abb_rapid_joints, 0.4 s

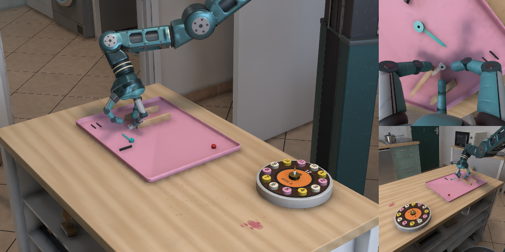R joints 2 47 40 34 -108 62, 573 41 23, 0 0 -100, 51 -86 0, 41, tips 0 -29 137, 25 14 137, -25 14 137. Torso joints 680. Base. Camera 684 1746 860, -15 -88 -45, -98 18 -2
MoveAbsJ [2.1,46.6,39.7,34.4,-107.6,61.6], vmax, fine, tool0;
g_MoveTo 41.3;
Set_thumb [0.0,-29.4,137.2];
Set_index [24.8,14.3,136.9];
Set_middle [-24.9,14.4,137.1];
Set_torso [680.0];
Set_base [0.0,0.0,0.0];

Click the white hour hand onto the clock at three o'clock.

MoveAbsJ [2.1,48.2,32.6,33.6,-103.0,58.3], vmax, fine, tool0;
g_MoveTo 27.7;
Set_thumb [0.0,-22.2,136.5];
Set_index [19.1,10.7,136.8];
Set_middle [-19.2,10.7,136.7];
